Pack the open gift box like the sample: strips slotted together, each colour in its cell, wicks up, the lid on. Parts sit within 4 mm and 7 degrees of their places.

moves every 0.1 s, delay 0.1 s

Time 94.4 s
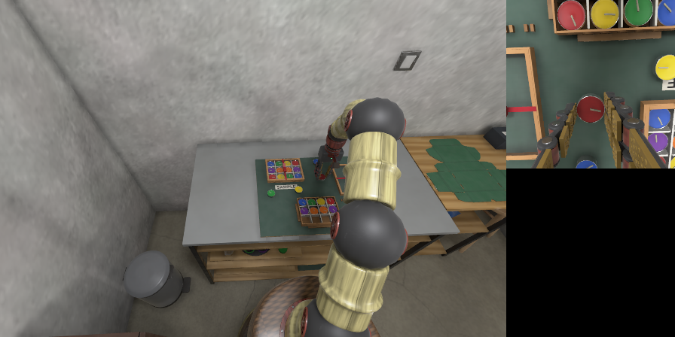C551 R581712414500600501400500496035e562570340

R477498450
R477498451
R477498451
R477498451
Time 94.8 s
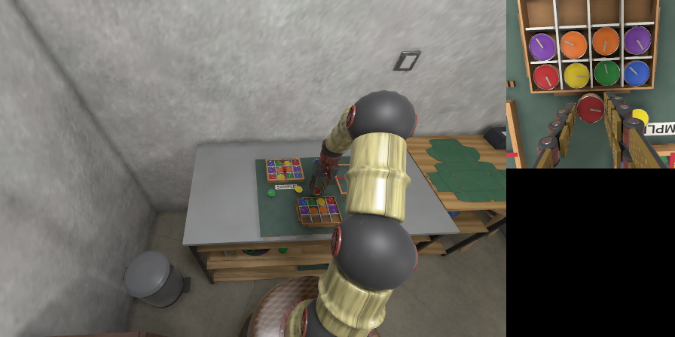C551 R572712394500600501400500496035e557561330

R477498451
R477499451
R478500452
R482503460
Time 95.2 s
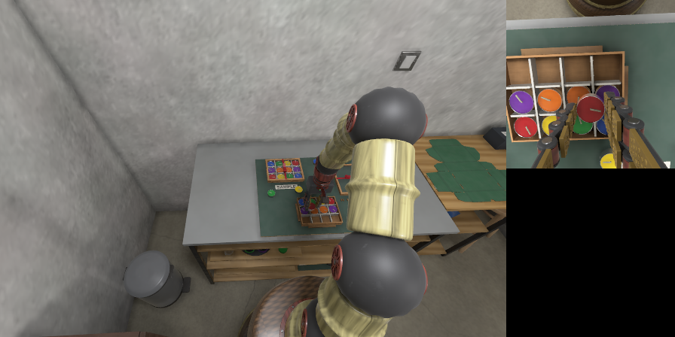C551 R562713374500600501400500496035e552554320

R487504471
R493503485
R498500495
R500499499
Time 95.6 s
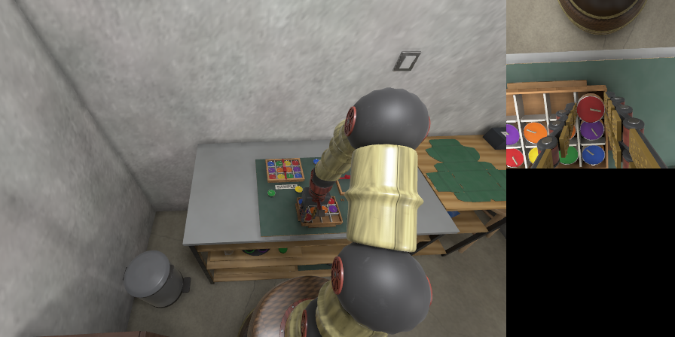C551 R559714367500600501400500496035e551553318

hold
hold
hold
R500503499
R499507500500500500511
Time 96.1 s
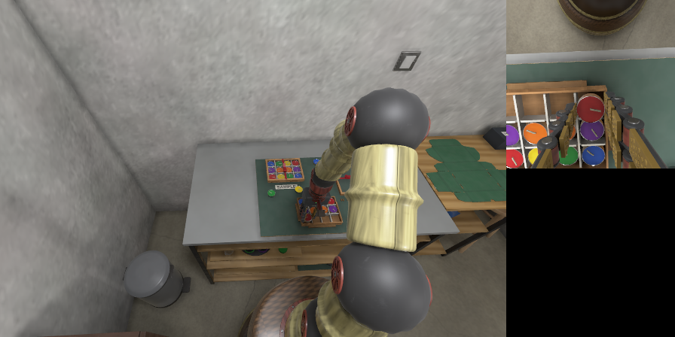C551 R559715367500600500400500496035e551553319

R499507500
R500504500
hold
hold
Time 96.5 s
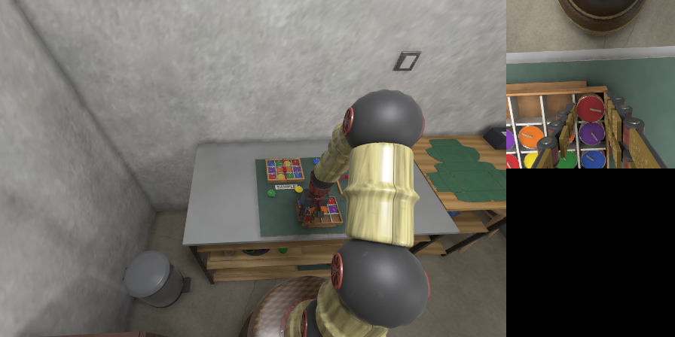C551 R559718367500600500400500496041e551555320

hold
hold
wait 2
R499491505500500500506
R498485514
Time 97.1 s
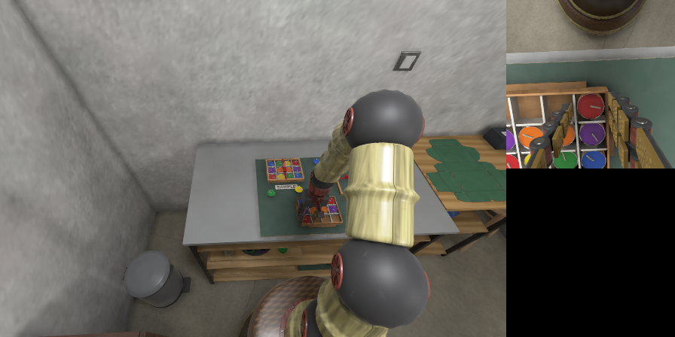C551 R559718367500600500400500496046e551555320

R497487530
R497495543
R496499550
R496499551
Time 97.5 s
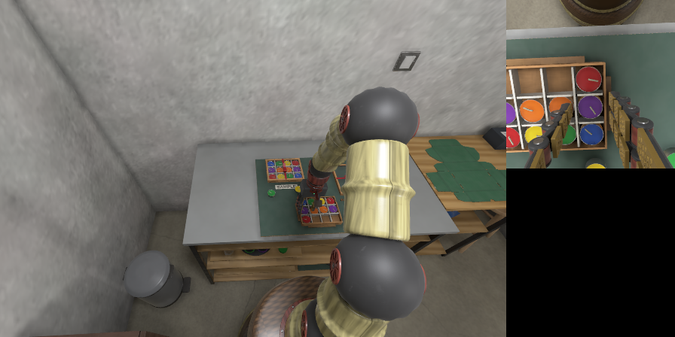C551 R558714382500600500400500496053e550558327

R496499550
R497499547
R497502538
R497504527
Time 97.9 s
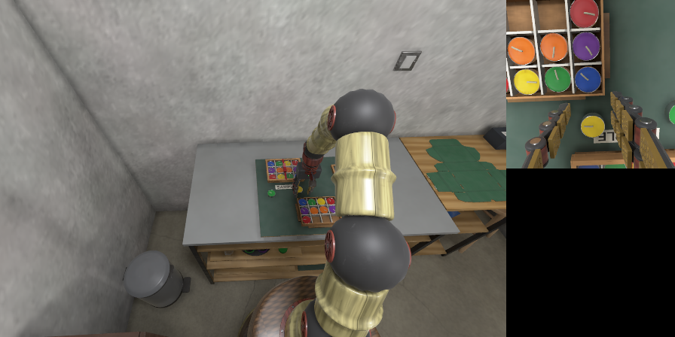C551 R556714402500600499400500496052e549565336

R498503514
hold
hold
Re501498505
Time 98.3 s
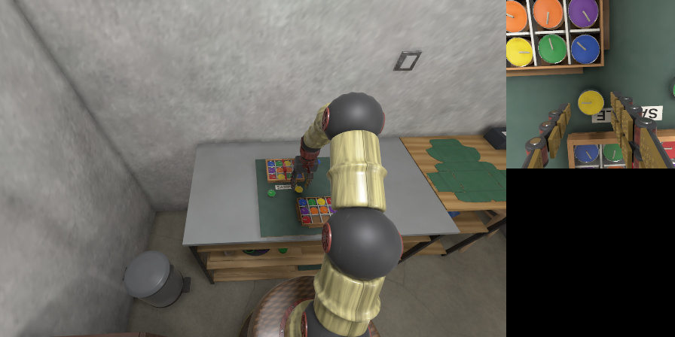C551 R556716407500600500400500496052e549567338

hold
hold
R499506499
R499513498500500500480
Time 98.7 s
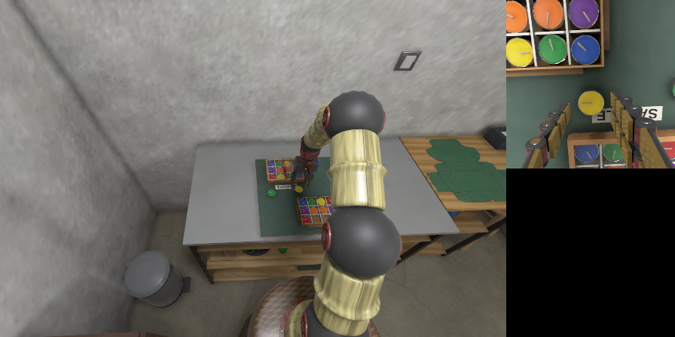C551 R556716407500600500400500496052e549568339

R499513497
R500506498
R500500499
hold
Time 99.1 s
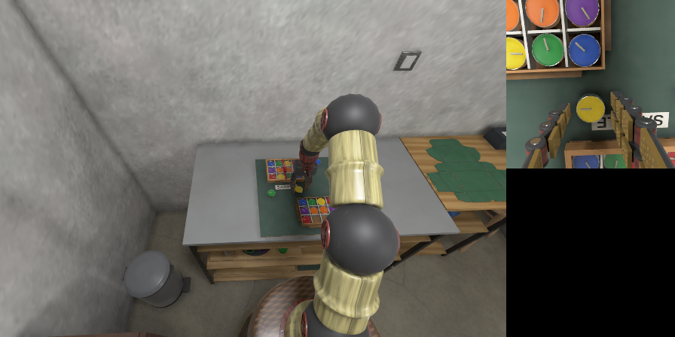C551 R556721407500600500400500496052e549570341

hold
hold
hold
hold
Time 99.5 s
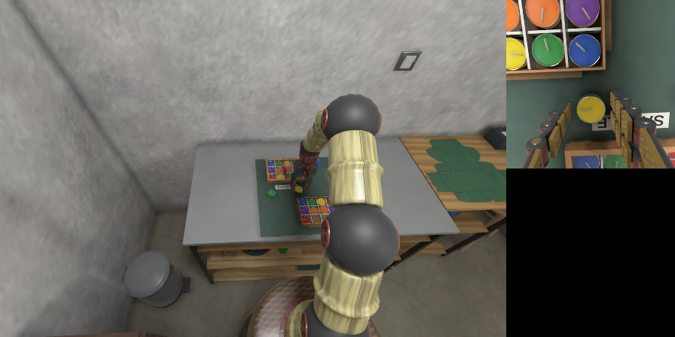C551 R556721407500600500400500496046e549570341

hold
hold
R501485496
R503473490
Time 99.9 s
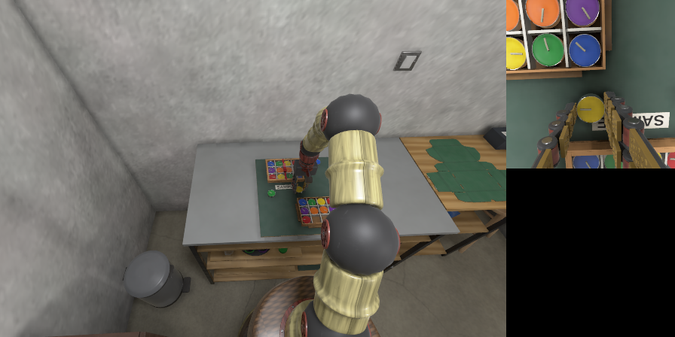C551 R556721407500600500400500496035e549569340

R508473474
R513484456
R517493447
R518497447
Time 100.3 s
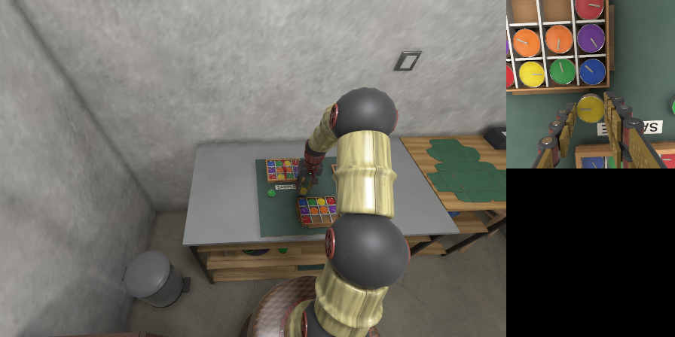C551 R560712394500600501400500496035e552559329

R518500447
R517501449
R513503457
R509504468
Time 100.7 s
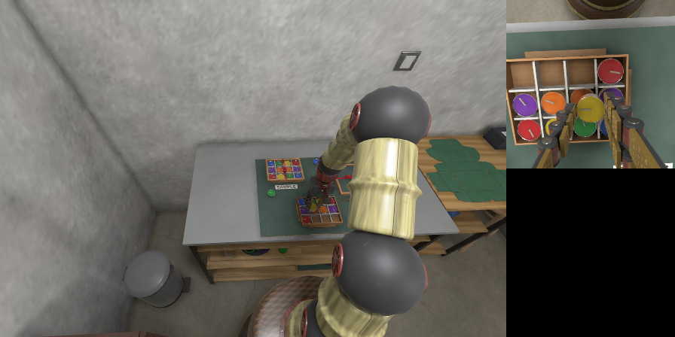C551 R568713373499600501400499496035e556554320

R505503482
hold
hold
hold
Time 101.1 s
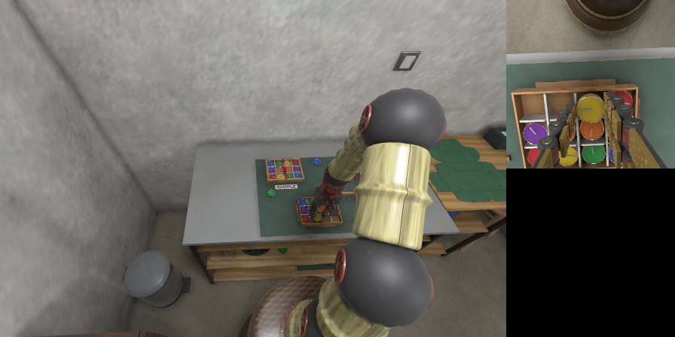C551 R570714367500600500400500496035e557553319

R500503499
R500507499500500500511
R500508499
R499504500
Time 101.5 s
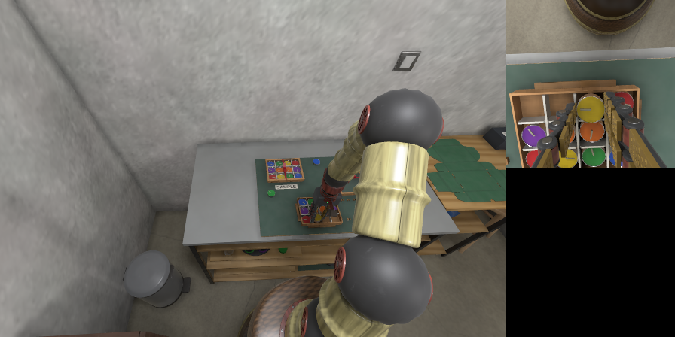C551 R570717367500600500400500496035e557555321

R499501499
hold
hold
hold
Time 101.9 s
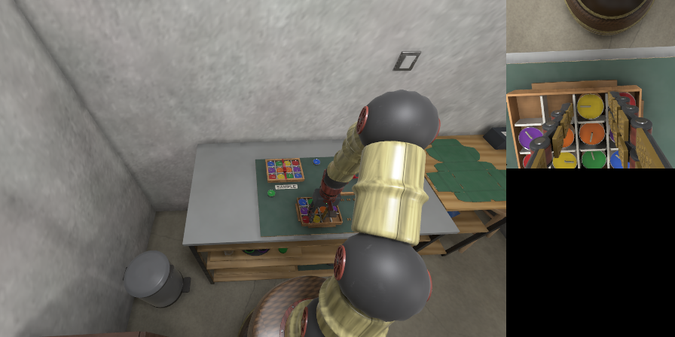C551 R570718368500600500400500496046e557556321

hold
R492491504501500500506
R483485511
R470487521
R460494528
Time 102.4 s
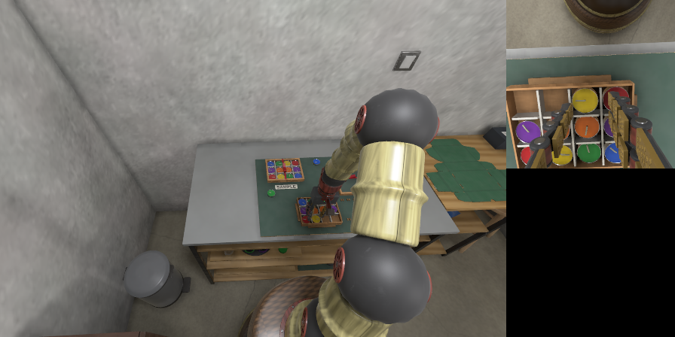C551 R565714371500600501400500496046e553554321

R455499532
R454499533
R454499532
R454498532
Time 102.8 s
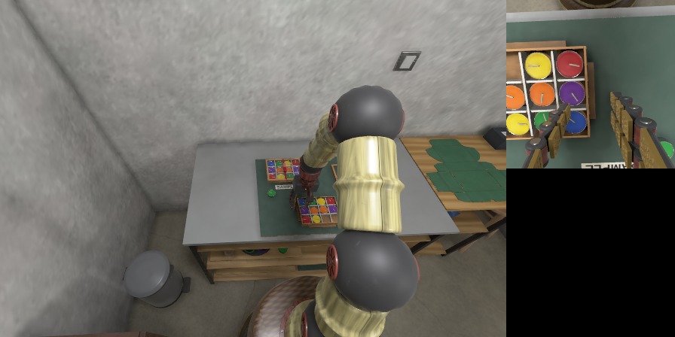C551 R547714384500600500400500496052e543557327

R454499531
R456500532
R463503526
R473505519
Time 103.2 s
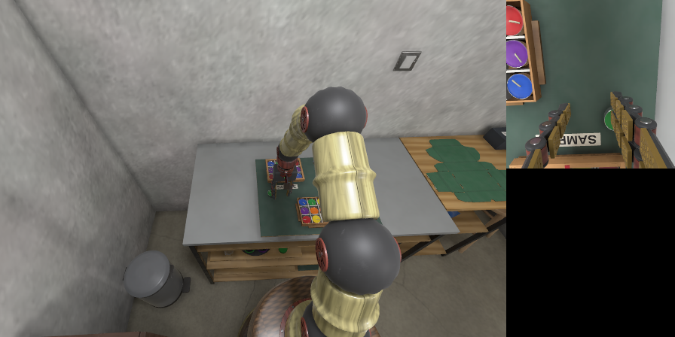C551 R528714398500600500400500496052e533563334

R486503510
hold
R500498498
R501498498500500500500
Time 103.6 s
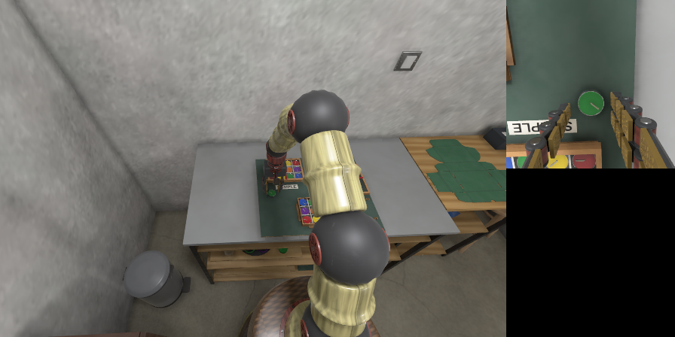C551 R523716401500600501400500496052e531565335

hold
hold
hold
hold
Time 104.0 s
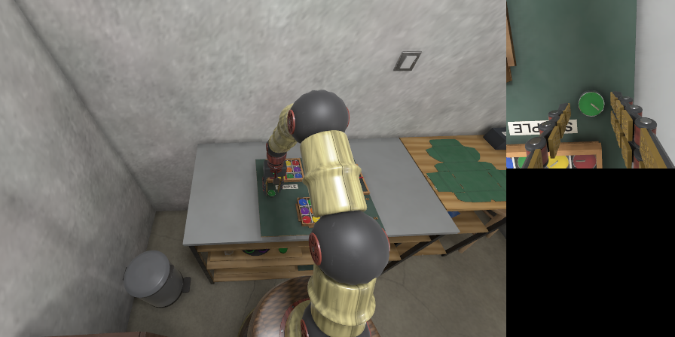C551 R523716402500600500400500496052e531565336

hold
R501499499
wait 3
R500506499
R499512499500500500480
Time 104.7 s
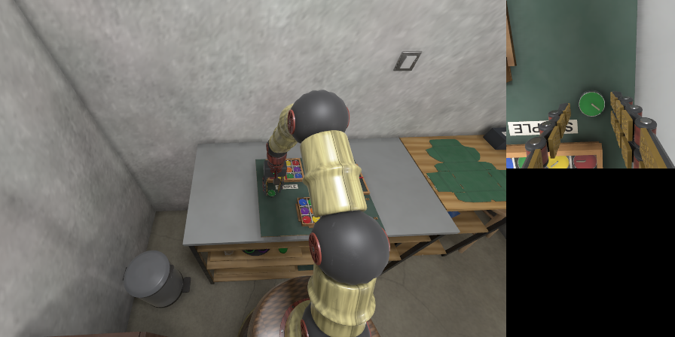C551 R523717402500600500400500496052e531565336

R499512499
R500506501
hold
hold
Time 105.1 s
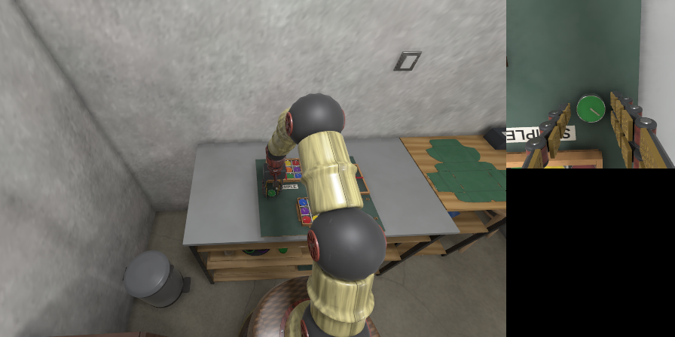C551 R523721402500600500400500496049e531568338

hold
hold
R500499499
hold
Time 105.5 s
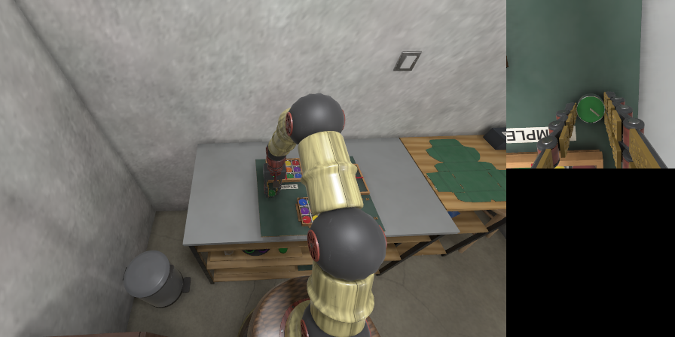C551 R523721402500600500400500496035e531568338

hold
R503485497
R509472494
R524472486
R539484475
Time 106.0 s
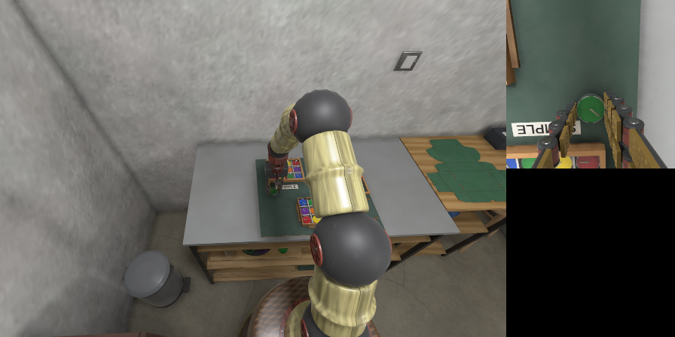C551 R528713399500600501400500495035e534562333

R548494471
R550497472
R550499471
R549499471
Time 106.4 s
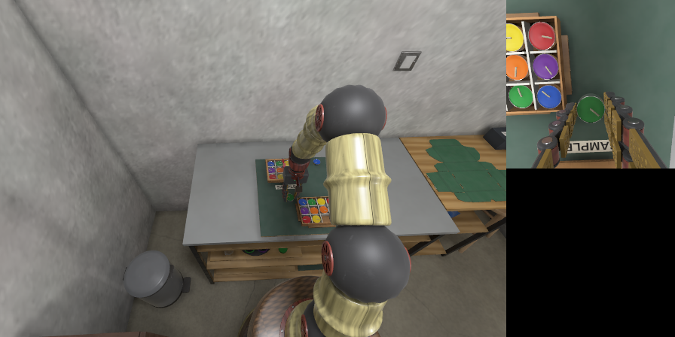C551 R547712387499600501400499496035e544557327

R549499470
R549499470
R549499471
R547500471
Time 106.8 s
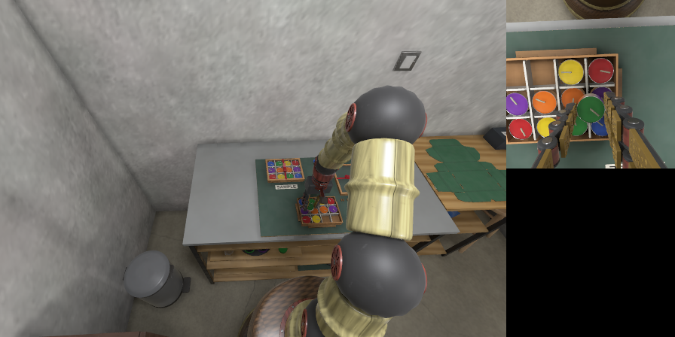C551 R568712375499600501400499496035e555554321

R539502476
R529505481
R515504490
R505501497
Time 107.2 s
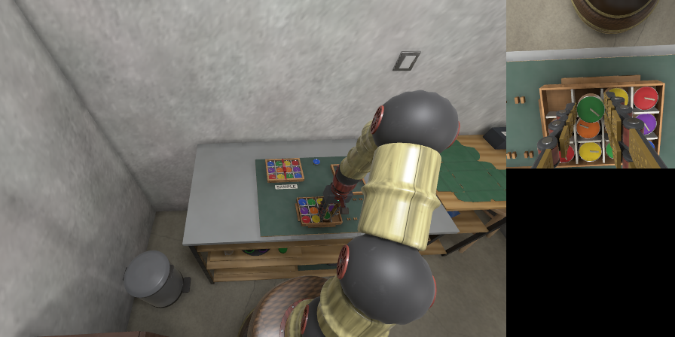C551 R580714368499600501400499496035e562554319

hold
hold
hold
hold
R499503499
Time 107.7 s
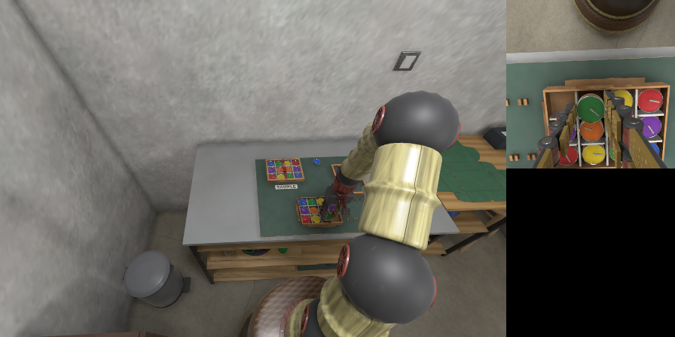C551 R581714368500600500400500496035e562554319

R499508498500500500511
R499508498
R500504499
R499501499
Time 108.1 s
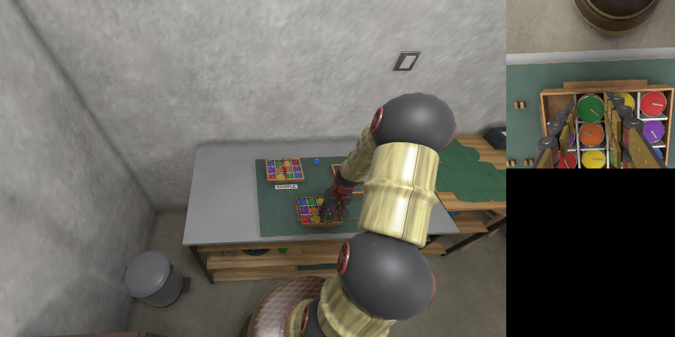C551 R580717368500600500400500496036e563557320

hold
hold
R500498499
hold
hold
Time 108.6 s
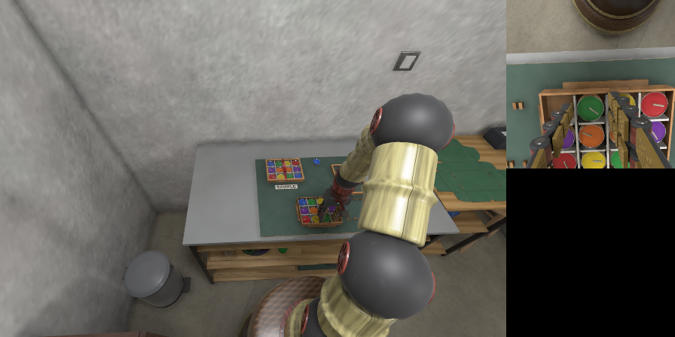C551 R580718368500600500400500496046e563557321

hold
hold
hold
R498498499
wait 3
R500490505500500500506
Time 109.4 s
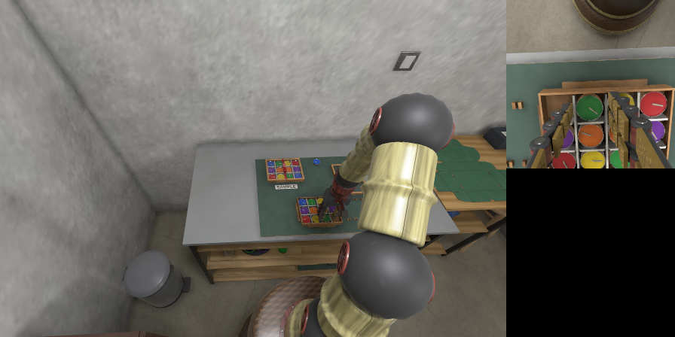C551 R580718368500600500400500496046e563557321

R501484514
R502486530
R502494542
R502499550
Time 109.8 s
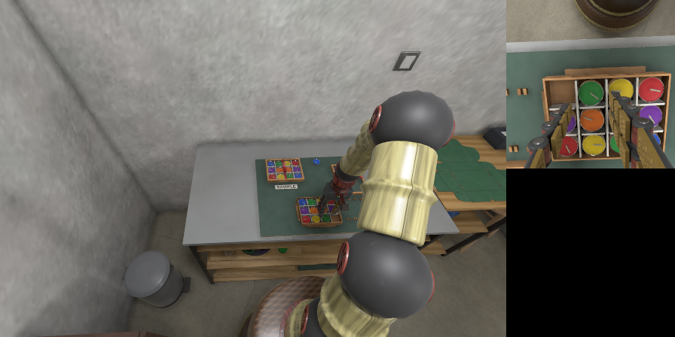C551 R581713377500600500400500496052e562558325

R503499552
R503498550
R502497549
R502498550
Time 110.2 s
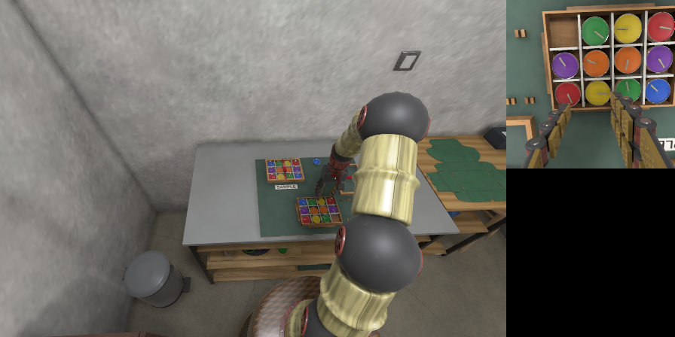C551 R582714398500600499400500496052e562566334

R503499550
R503499550
R503498550
R502498550
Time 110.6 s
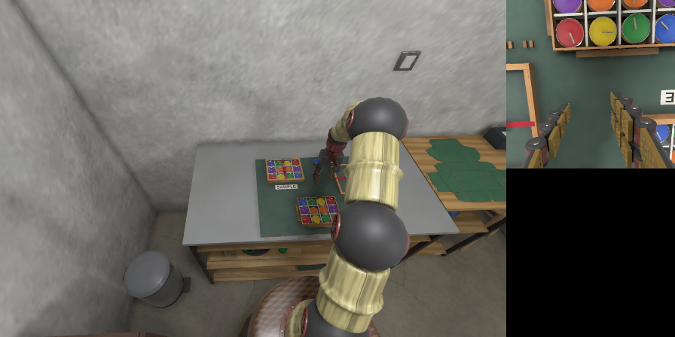C551 R583714420500600499400500496052e563576345

R502498550
R502499550
R503500548
R502503539
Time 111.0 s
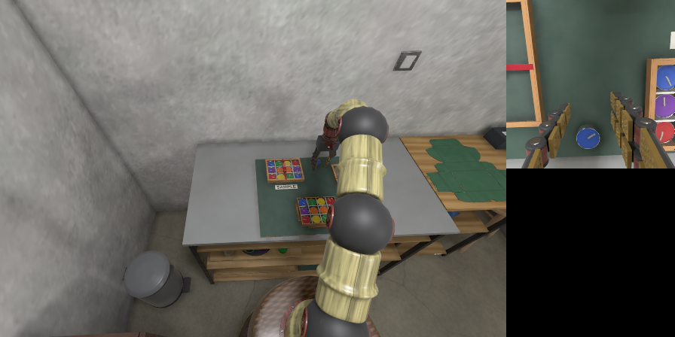C551 R585714441500600499400500496052e564591355

R502504527
R501502513502500500500
R500499503
hold
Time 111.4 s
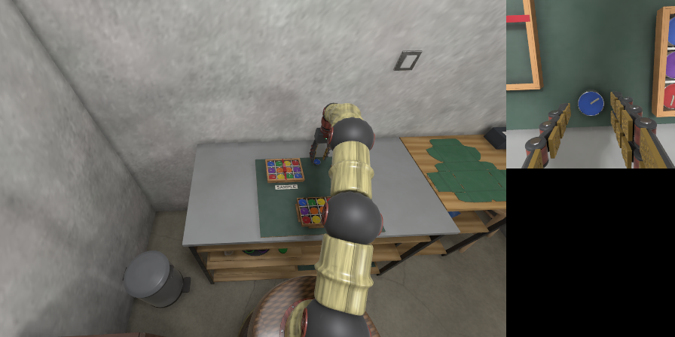C551 R585716451500600500400500496052e564599358

hold
R499506498
R499513497500500500480
R499513496
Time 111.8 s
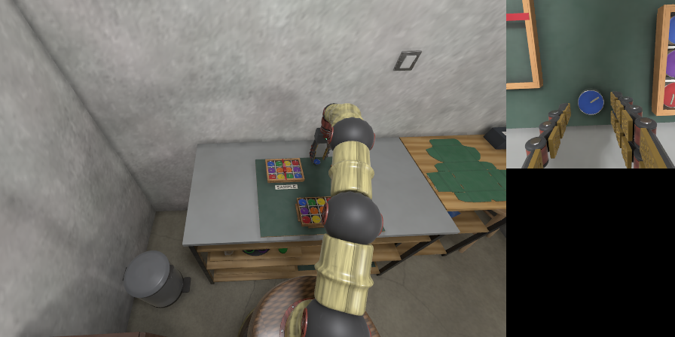C551 R585718451500600500400500496052e564600359

R499506498
hold
hold
hold
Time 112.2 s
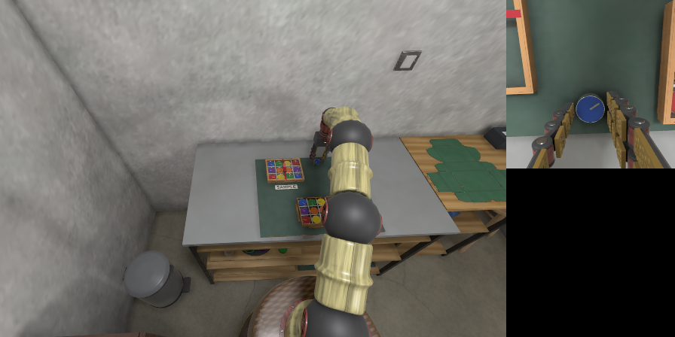C551 R585721450500600500400500496036e564601359

hold
hold
hold
R500485496
R500474490
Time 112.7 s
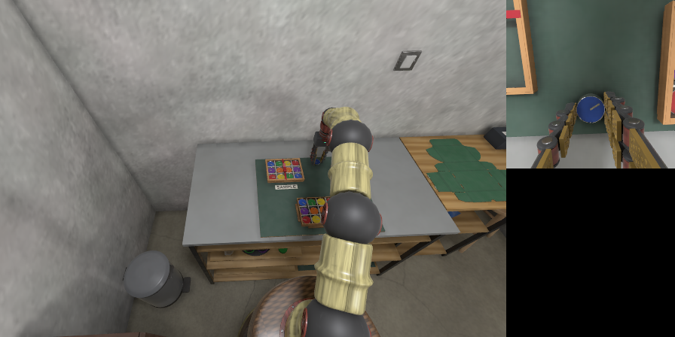C551 R585721450500600500400500496035e564600359

R502473475
R503484457
R503492448
R503496447
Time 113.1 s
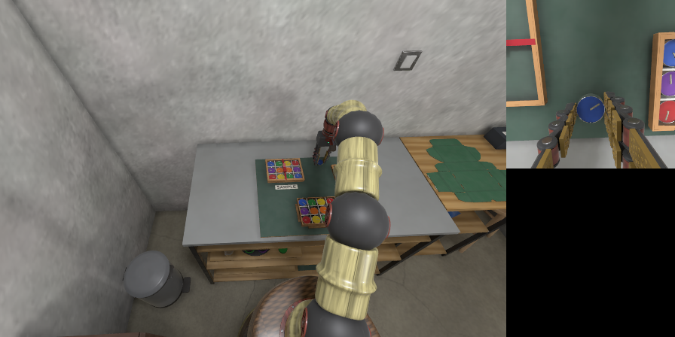C551 R586712438500600501400500496035e564583350

R503499447
R503499447
R503498447
R503497447
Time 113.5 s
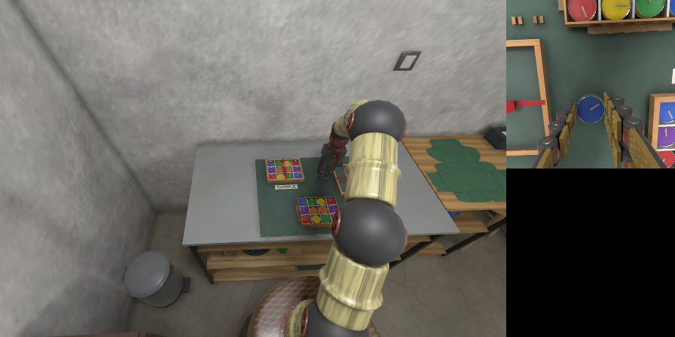C551 R587712417500600501400500496035e565571339

R504497447
R503498447
R503498447
R503498447
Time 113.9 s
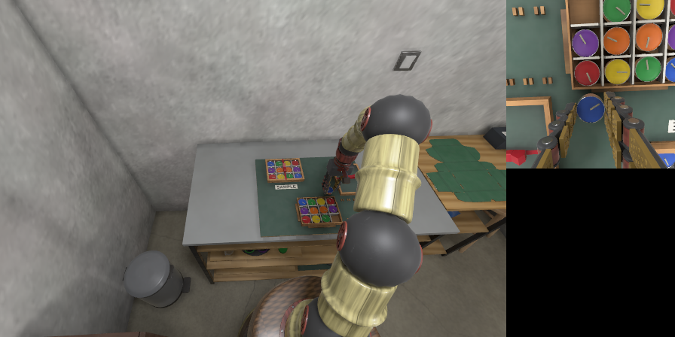C551 R589712395500600501400500496035e566562329

R504499447
R503500449
R502502458
R501504470
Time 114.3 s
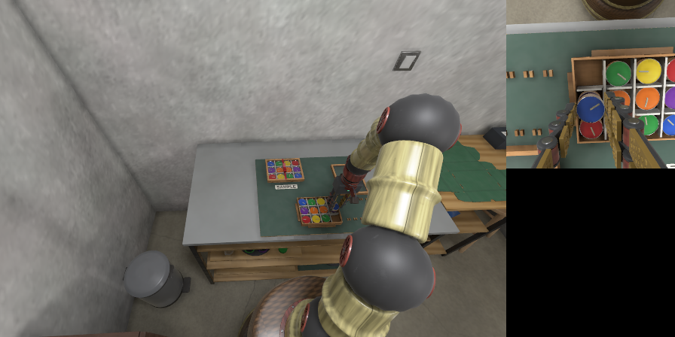C551 R591713374500600501400500496035e567556319

R501504484
R500501494
hold
hold
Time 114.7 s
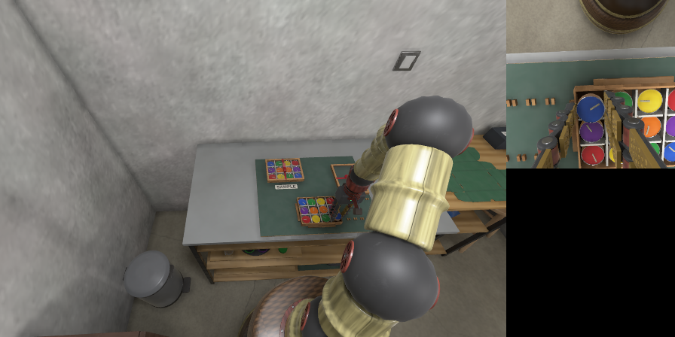C551 R591715368500600500400500496035e568556318

R499502499
R499507499500500500511
R499508500
R500504500
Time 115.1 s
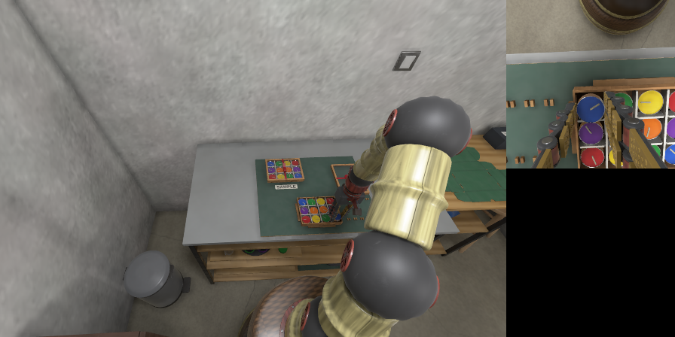C551 R591717368500600500400500496035e569558320

R500500499
hold
hold
hold
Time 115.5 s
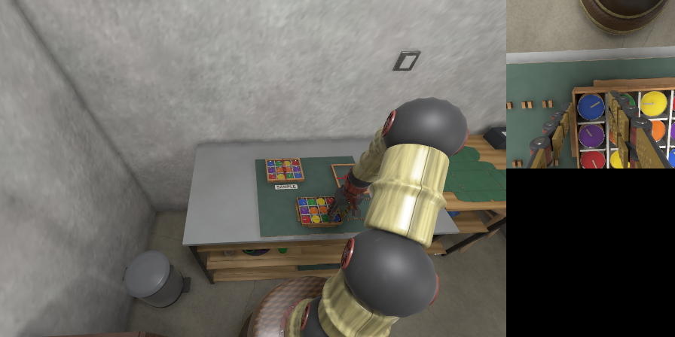C551 R591718368500600500400500496046e569558320

hold
hold
R501486501501495500483
R503474506501489500500
R510475518500481500500
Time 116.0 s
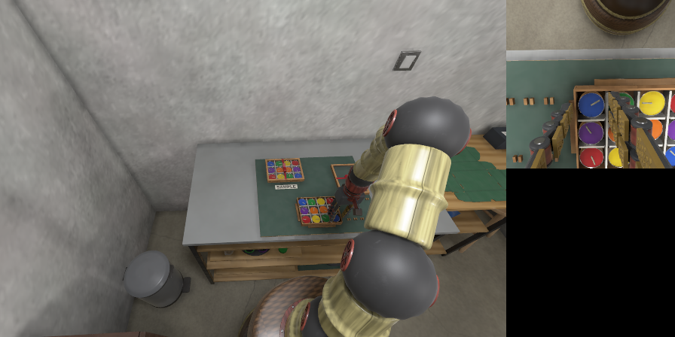C551 R592713369500600501401500488046e568555317

R517486529500474500500
R521495537500470500500
R521498539500468500500
R521498537500468500500
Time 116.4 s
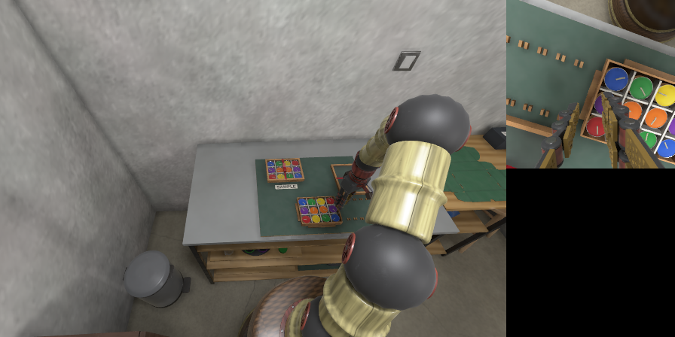C551 R600710384499600500414499449029e571560324

R521498536501469500500
R521498536501469500500
R521498537501469499500
R521498538501469499500
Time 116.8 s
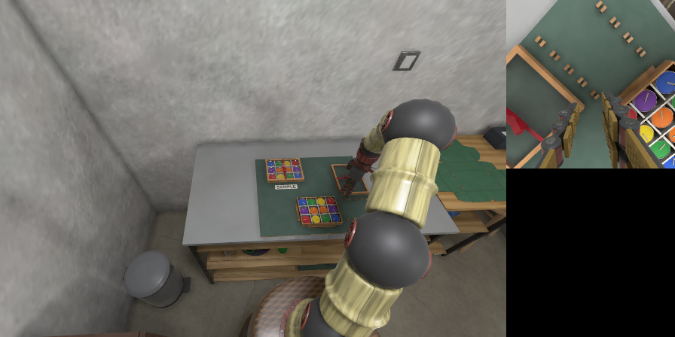C551 R609709400499600499445499416029e576568332

R521499538501469500500
R521499538501468500500
R521499537501469500500
R518502531501475499500
